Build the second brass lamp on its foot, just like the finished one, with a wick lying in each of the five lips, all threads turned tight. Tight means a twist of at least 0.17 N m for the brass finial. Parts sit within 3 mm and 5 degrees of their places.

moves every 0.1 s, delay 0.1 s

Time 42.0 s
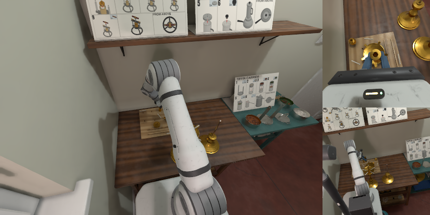C545 R521662412564577503503501400022e505556345

R547472463499524500500
R547472463500523500500
R546472463500522499500
R546473463499520499500
R546474464499517500500
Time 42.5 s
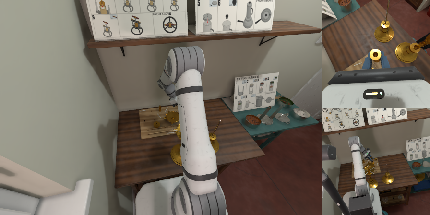C545 R545648392559577476463500407022e520543338

R547474465500513500500
R547474465500509500500
R547475465
R548475466
R547477467
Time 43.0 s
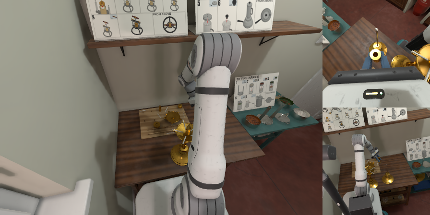C545 R570635374554577466447500415022e534531324

R544480469
R534488477
R522494485
R511498493
R504499498
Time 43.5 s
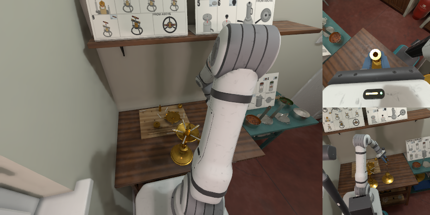C545 R588628361554577466447500415022e541524311

hold
R501500500
hold
hold
hold
